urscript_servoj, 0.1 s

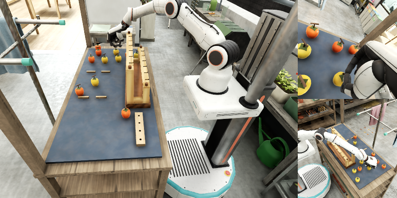R joints 57 61 52 19 44 -62, 579 -648 881, 0 1 -100, 89 -45 0, 0, tips 25 55 154, 26 76 156, 9 62 99, -14 57 88, -30 57 79. Torso joints 541. Base. Camera 536 713 1484, -14 -75 -64, -99 14 6
servoj([1.0029, 1.0656, 0.9092, 0.3344, 0.7754, -1.0776])
rq_move(255)
set_thumb([0.025, 0.055, 0.154])
set_index([0.026, 0.076, 0.156])
set_middle([0.009, 0.062, 0.099])
set_ring([-0.014, 0.057, 0.088])
set_little([-0.030, 0.057, 0.079])
set_torso([0.541])
set_base([0.000, 0.000, 0.0000])

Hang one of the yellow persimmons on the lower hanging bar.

set_thumb([0.026, 0.060, 0.152])
set_index([0.027, 0.071, 0.154])
set_middle([0.009, 0.062, 0.095])
set_ring([-0.014, 0.058, 0.084])
set_little([-0.030, 0.058, 0.076])
